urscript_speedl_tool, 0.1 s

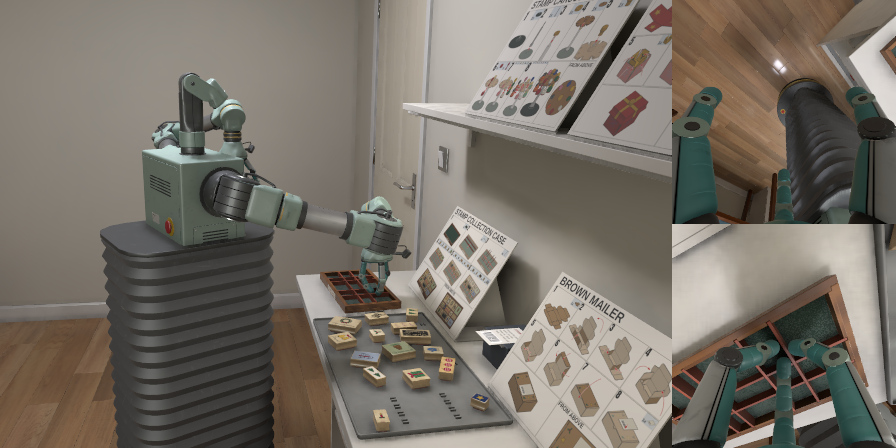R 135 651 1738, 3 100 -6, -69 -3 -73, 14, tips 0 -15 146, 13 7 147, -13 8 147. L -336 394 2016, 0 100 0, 100 0 -8, 142, tips 0 82 147, 71 -41 147, -71 -41 147. Base. Camera 1507, 0 25 97, 100 -2 0

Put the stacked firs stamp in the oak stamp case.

speedl(in_tool([0.025, 0.025, -0.066, 0.00, 0.00, 0.00]), a=5) # right
rq_move(189) # right
set_thumb([0.000, -0.050, -0.010]) # right
set_index([0.050, 0.030, 0.000]) # right
set_middle([-0.039, 0.029, -0.001]) # right
speedl(in_tool([0.000, 0.000, 0.000, 0.00, 0.00, 0.00]), a=5) # left
rq_move(0) # left
set_thumb([0.000, 0.000, 0.000]) # left
set_index([0.000, 0.000, 0.000]) # left
set_middle([0.000, 0.000, 0.000]) # left
set_base([0.000, 0.000, 0.00])
